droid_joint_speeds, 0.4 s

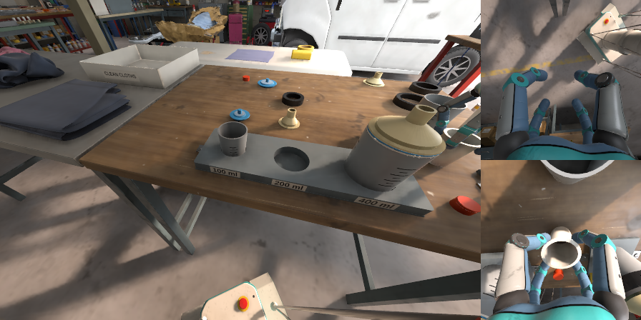R joints 53 114 -94 130 -99 46 25, 225 -504 60, 1 0 -100, -100 -9 -1, 47, tips 0 -30 122, 30 0 122, 0 31 123, -30 0 122. L joints 78 96 -74 126 -78 82 -44, 350 380 218, 0 0 -100, 0 -100 0, 58, tips 0 35 123, 35 0 123, 0 -36 123, -36 0 123. Torso joints 505. Base. Head -21 46. Camera 151 -29 250, 65 -25 -72, -36 -93 0

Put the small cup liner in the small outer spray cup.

[0.16, 0.25, 0.24, 0.15, 0.35, 0.32, -0.17, 0.74, 0.000, 0.000, 0.000, 0.000, 0.000, 0.000, 0.000, 0.000, 0.000, 0.000, 0.000, 0.000, 0.00, 0.00, 0.00, 0.00, 0.00, 0.00, 0.00, 0.54, 0.000, 0.000, 0.000, 0.000, 0.000, 0.000, 0.000, 0.000, 0.000, 0.000, 0.000, 0.000, 0.000, 0.000, 0.000, 0.000, 0.00, 0.00]
